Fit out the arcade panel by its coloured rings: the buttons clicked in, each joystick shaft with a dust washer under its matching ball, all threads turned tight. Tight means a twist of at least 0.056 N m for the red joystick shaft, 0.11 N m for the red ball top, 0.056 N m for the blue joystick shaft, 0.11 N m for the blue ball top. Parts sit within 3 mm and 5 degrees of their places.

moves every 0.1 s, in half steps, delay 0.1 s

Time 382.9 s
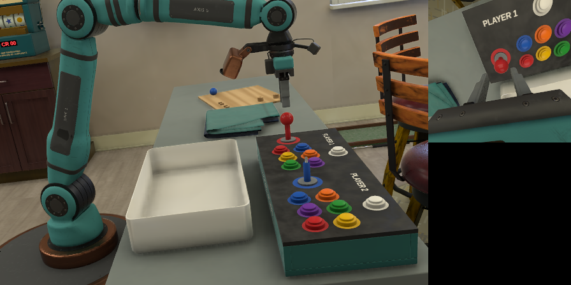C519 R537579555499600500495500400046

R469464635500456500500
R466484649500450500500
R464492653502448499500
R465496654502448499500
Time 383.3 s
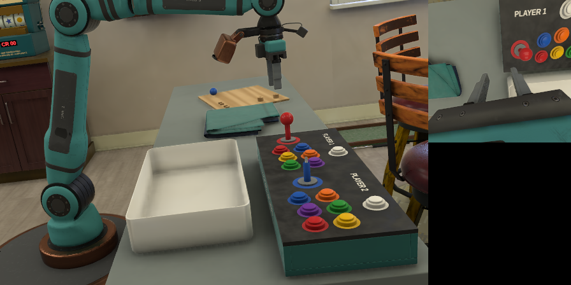C519 R533573574499600499518499402046

R465496654502448499500
R465498654500448500500
R465496654500448500500
R465498654501448502500
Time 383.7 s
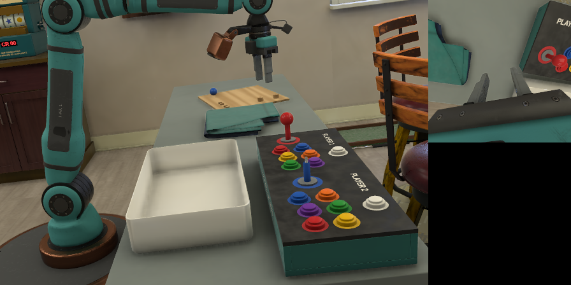C519 R527572598500600499545499410046

R465496654503448501500
R464496653503448501500
R464498653502448499500
R464498653502448499500
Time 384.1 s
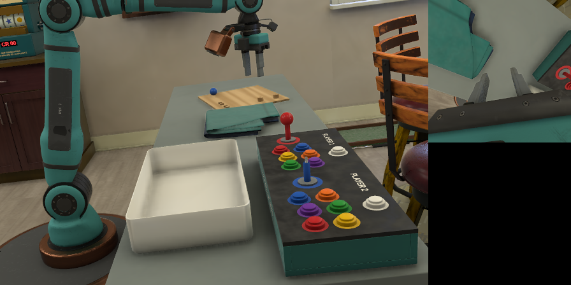C519 R522572622500600500568500427046

R465498654500448500500
R465498654500446500500
R465498654501446502500
R464498653503448501500
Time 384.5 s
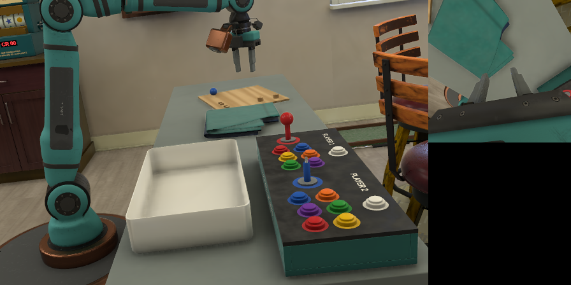C519 R516572646500600499586500449046

R465498652503448501500
R465498652502448499500
R465498652502448499500
R465498652502448499500
